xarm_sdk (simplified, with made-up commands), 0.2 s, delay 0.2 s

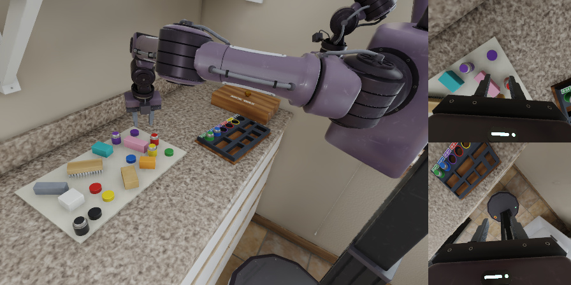R 268 -78 291, 0 0 -100, -39 -92 0, 48. L 646 326 95, 21 -7 -97, -31 -95 1, 40. Base. Camera -38 670 577, 56 -59 -59, -65 -75 13
right.set_servo_cartesian([267.7, -78.1, 290.8, 179.9, -0.2, -23.1])
right.set_gripper_position(371)
left.set_servo_cartesian([645.7, 326.1, 94.8, 179.7, -12.9, -18.1])
left.set_gripper_position(313)
base.move(0.0, 0.0, 0.0)

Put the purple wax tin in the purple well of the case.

right.set_servo_cartesian([267.6, -78.3, 290.7, 179.9, -0.2, -23.1])
left.set_servo_cartesian([682.2, 404.5, 83.8, 180.0, -16.5, -0.2])
left.set_gripper_position(336)
